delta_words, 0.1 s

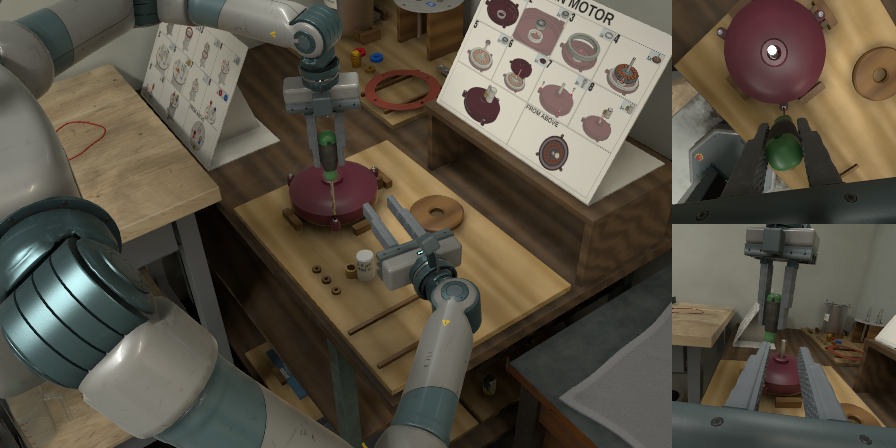R 9 854 1006, -39 0 92, 92 1 39, 34. L -80 848 1151, 0 100 1, 100 0 3, 33. Base. Camera 1055, -5 66 75, 100 8 0

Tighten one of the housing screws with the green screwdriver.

R right 0 L right 2 down 2 near 1 cw 17 close 33 B500500500
